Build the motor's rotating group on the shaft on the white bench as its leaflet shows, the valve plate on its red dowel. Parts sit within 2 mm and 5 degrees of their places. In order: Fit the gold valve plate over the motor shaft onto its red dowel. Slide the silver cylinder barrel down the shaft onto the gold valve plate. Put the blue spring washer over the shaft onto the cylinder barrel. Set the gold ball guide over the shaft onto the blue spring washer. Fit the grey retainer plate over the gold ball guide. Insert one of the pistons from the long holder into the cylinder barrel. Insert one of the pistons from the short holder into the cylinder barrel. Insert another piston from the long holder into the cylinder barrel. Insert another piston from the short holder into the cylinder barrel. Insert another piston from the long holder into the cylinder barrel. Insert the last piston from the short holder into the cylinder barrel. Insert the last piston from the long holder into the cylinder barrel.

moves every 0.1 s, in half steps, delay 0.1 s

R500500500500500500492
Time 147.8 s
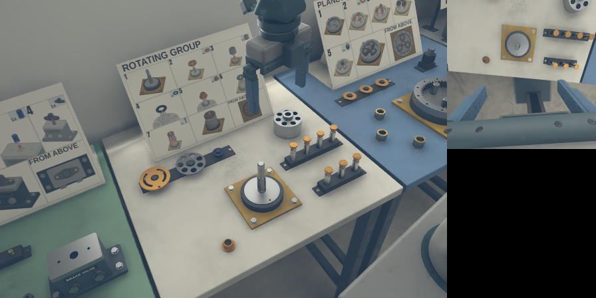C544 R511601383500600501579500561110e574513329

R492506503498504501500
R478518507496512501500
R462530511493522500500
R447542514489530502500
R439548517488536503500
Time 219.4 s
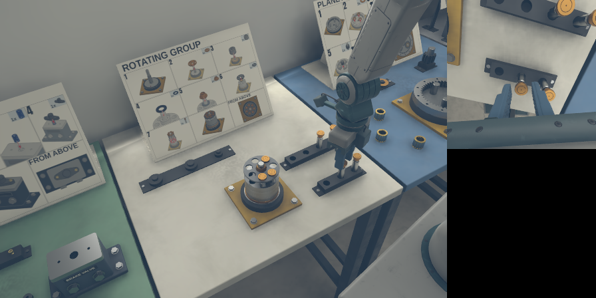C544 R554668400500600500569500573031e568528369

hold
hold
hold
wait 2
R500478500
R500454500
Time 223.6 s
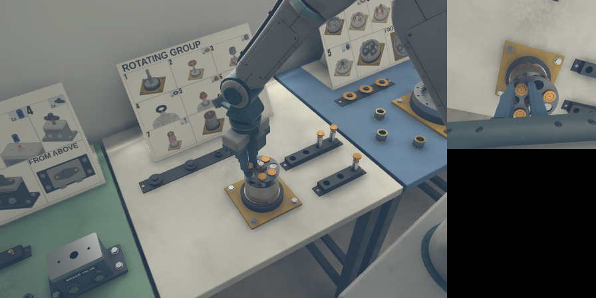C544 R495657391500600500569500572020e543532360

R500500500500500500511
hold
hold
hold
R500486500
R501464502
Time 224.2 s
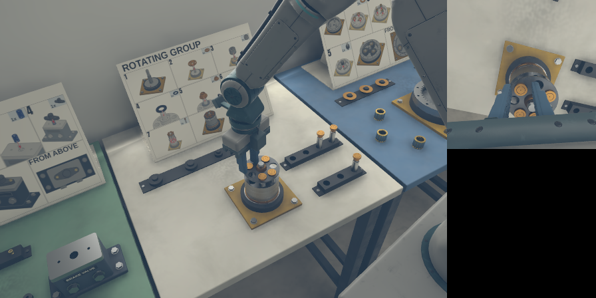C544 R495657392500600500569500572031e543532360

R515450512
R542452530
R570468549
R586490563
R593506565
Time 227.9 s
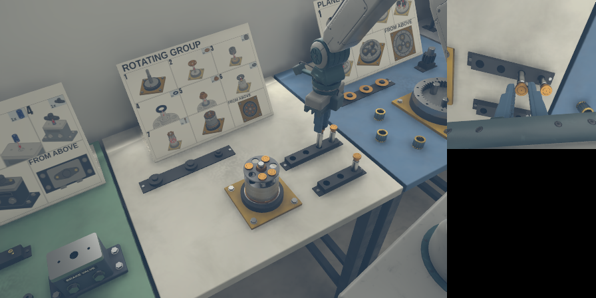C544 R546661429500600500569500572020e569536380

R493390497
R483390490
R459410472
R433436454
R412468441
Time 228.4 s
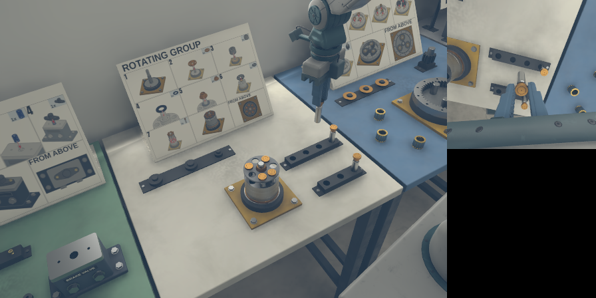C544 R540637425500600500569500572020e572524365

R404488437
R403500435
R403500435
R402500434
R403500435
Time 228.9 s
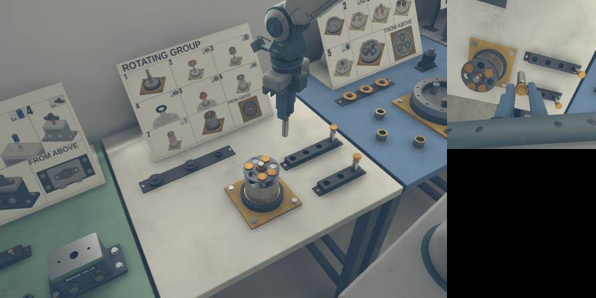C544 R516634409500600500569500572020e564522357

R416504443
R433508454
R457518471
R478526486
R493520497
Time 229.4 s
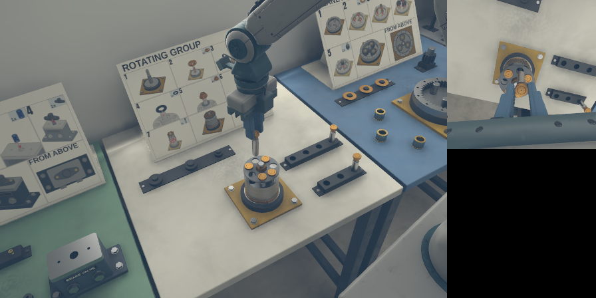C544 R499637397500600500569500572020e555524355

hold
R502500499
hold
R500502500
R502510499
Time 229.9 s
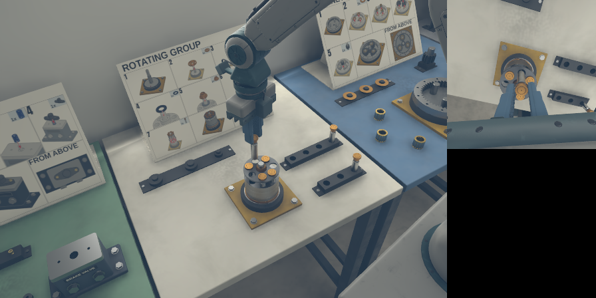C544 R499638397500600500569500572020e554525356

R504522499
R503528501
R501530502
R500532500
R502532499
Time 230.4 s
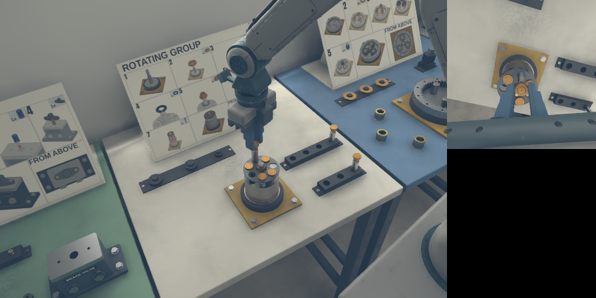C544 R499645397500600500569500572020e552527358

R500536500
R500540500
R498540501
R498532501
R500520500
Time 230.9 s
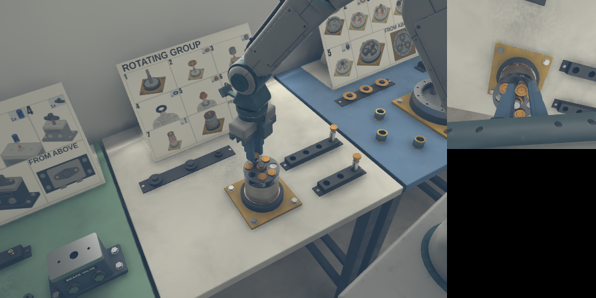C544 R499654397500600500569500572020e548531362

hold
hold
R500502500502500499511
hold
hold
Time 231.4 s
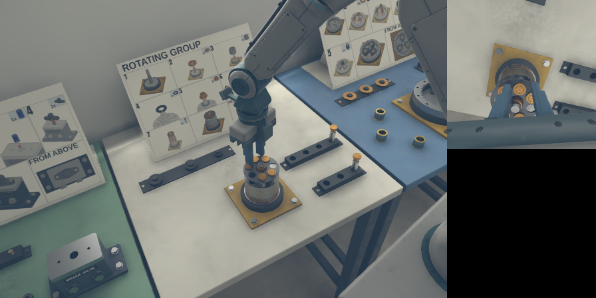C544 R499656397500600500569500572031e547532362

hold
R500498500
R500478500
R508456502500498500500
R541450504498492501500
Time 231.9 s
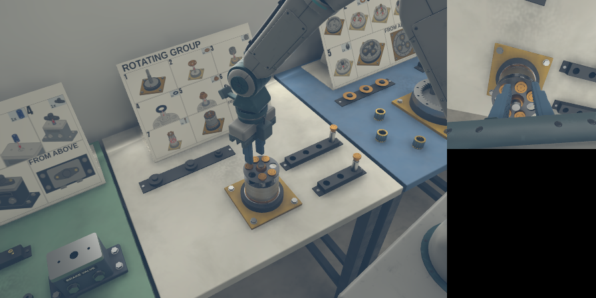C544 R499653397500600500569500573031e547531362

R578464508498484501500
R605486513500478500500
R613502513500476500500
R614508512499476498500
R615510514499476498500
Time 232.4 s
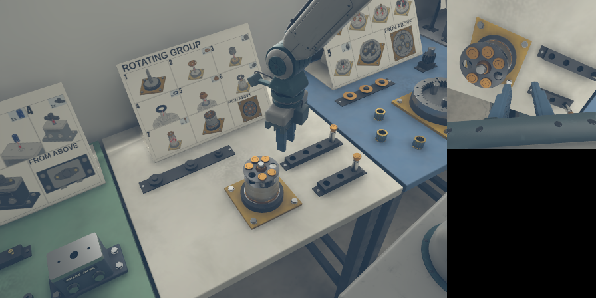C544 R521648399499600500556500583031e561524359

R615510514500476500500
R615510514500476500500
R615508514500476500500
R613512513500476500500
R602530511499478498500
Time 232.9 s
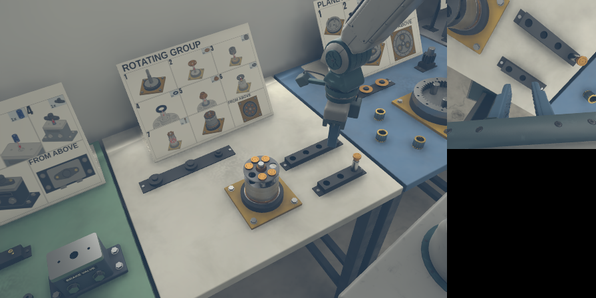C544 R550650403499600500537500593031e575521359

R586546509499482498500
R552554506499488498500
R524546503
R504528499
hold
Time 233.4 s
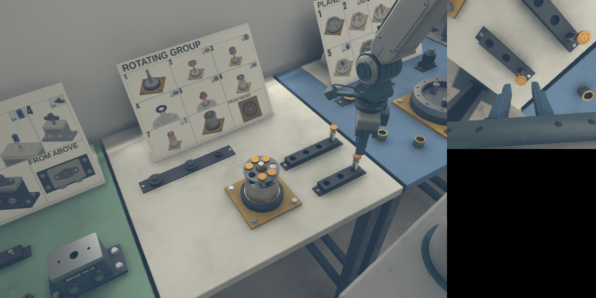C544 R565661405500600500527500596031e582524367

hold
R500500500
R500502500
R498514501
R498526501
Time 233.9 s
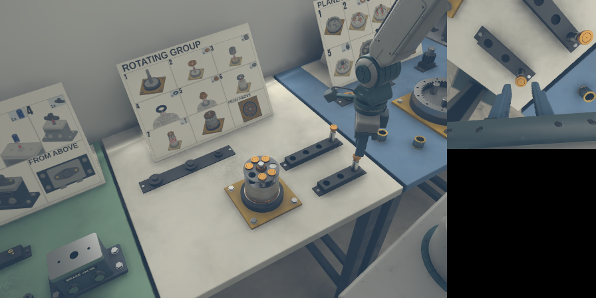C544 R565662405500600500527500596031e581525368

R497530499
R497526499
hold
R500506500
hold
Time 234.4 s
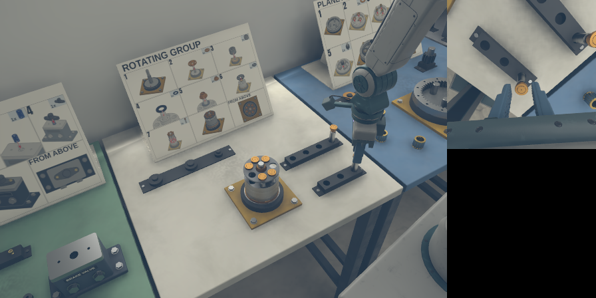C544 R564667405500600500527500596031e579528373

R500500500500500500469
hold
hold
hold
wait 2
R500478500
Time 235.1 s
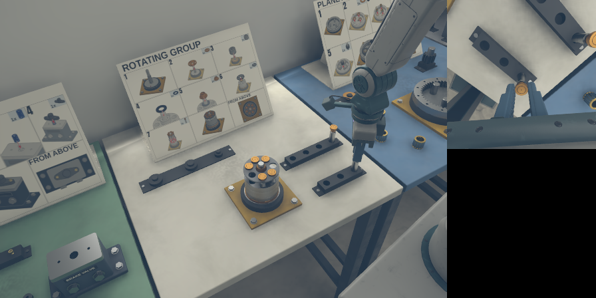C544 R564668405500600500527500596020e579528373

R500452500
R500422500
R499404498
R493390497
R481390496
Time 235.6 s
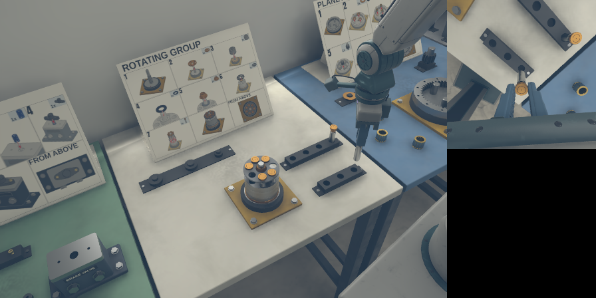C544 R564651405500600500527500596020e583521362

R450410490
R420436482
R398466477
R389488476
R387500475
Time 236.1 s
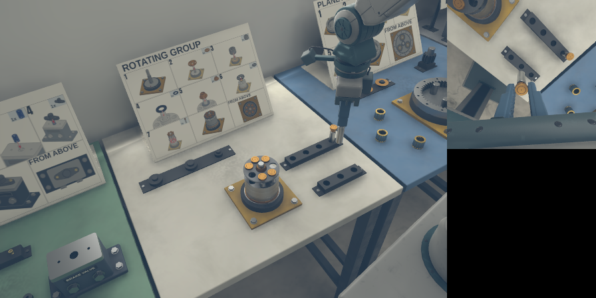C544 R547634401501600500527500596020e581515346

R387502475
R386500474
R388500474501500502500
R401504478
R420510482e466518525
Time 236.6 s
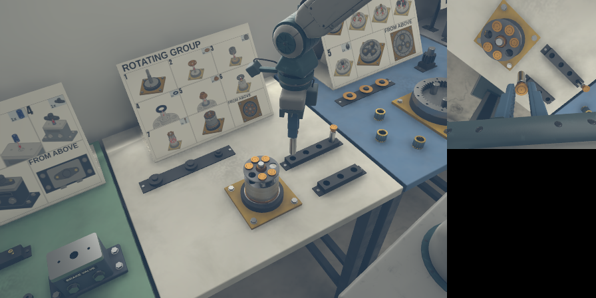C544 R519634394500600500527500596020e571518351

R451520488
R477526494
R494520499
hold
hold
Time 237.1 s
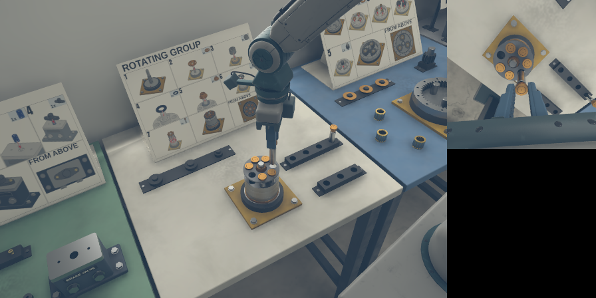C544 R509639392500600500527500596020e565522356

R500498500
R500502500
R500514500
R502528499
R500536500
R500538500
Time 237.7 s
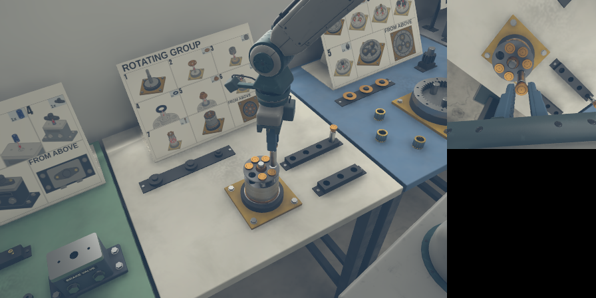C544 R510641392500600500527500596020e563523357

R500542500
R500544500
R500546500
R500542500
R500526500
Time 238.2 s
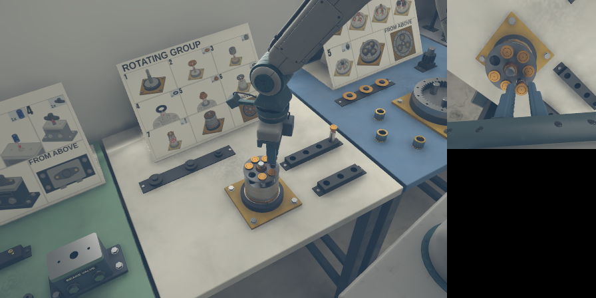C544 R509652392500600500527500596020e559527363

R500508500
hold
hold
R500500500500500500511
hold
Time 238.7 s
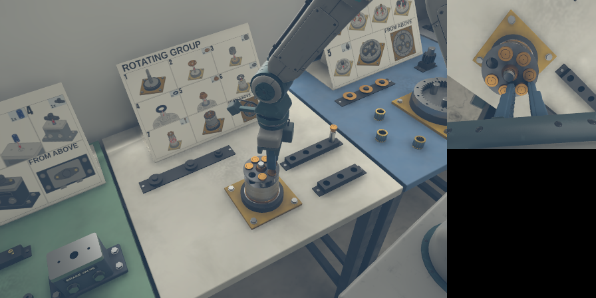C544 R509656392500600500527500596020e557528364

hold
hold
R500488500
R501466502
R517452515500496500500
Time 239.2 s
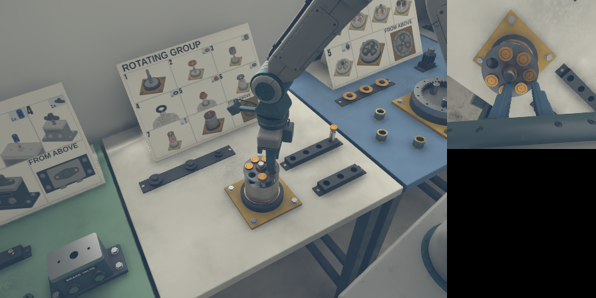C544 R509655392500600500527500596031e557528364

R542458537500490500500
R565476557500484500500
R579494570500480500500
R584506574499478498500
R584512574499478498500
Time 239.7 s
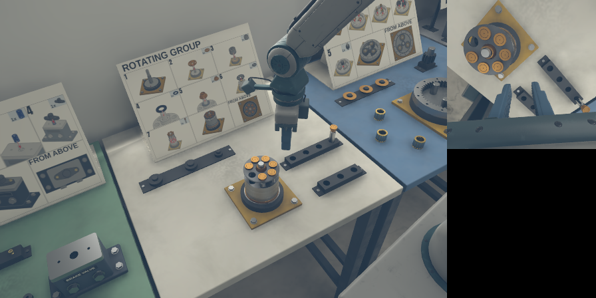C544 R520647402499600500517500599031e568525364

R584512574500478500500
R584510574500480500500
R584510574500480500500
R582510575500478500500
R578522568500480500500
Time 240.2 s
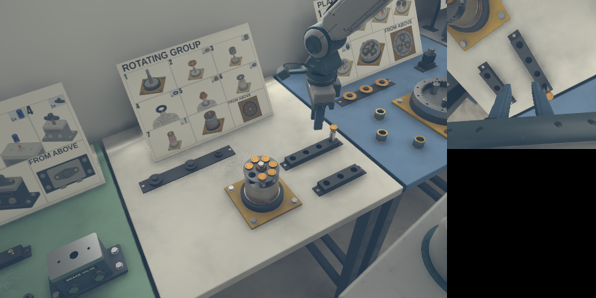C544 R542650421500600500498500600031e579528373

R568540558500484500500
R547552541502488499500
R525550522
R507536507
R500518500500500500500
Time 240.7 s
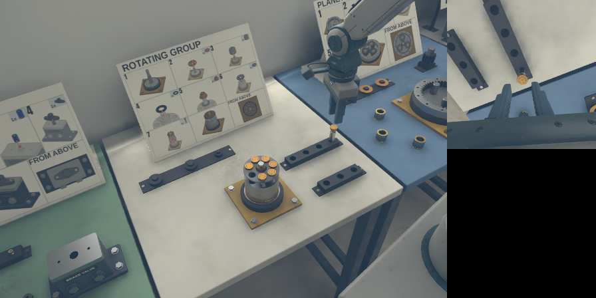C544 R556659434500600500486500599031e586536383

hold
hold
hold
R500500500
R500502500
R500514500
